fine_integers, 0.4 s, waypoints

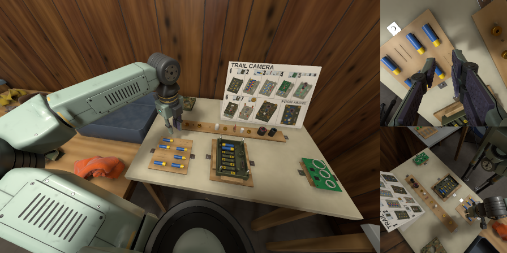R 589 133 108, 5 -1 -100, 81 -58 5, 24. Base. Camera 236 12 490, 69 10 -71, 15 -99 0
58908,13301,10772,27610,14269,671,2449,0,0,0

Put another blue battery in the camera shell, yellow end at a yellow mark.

59039,16957,6048,22586,21774,89,2450,-1,-1,-1
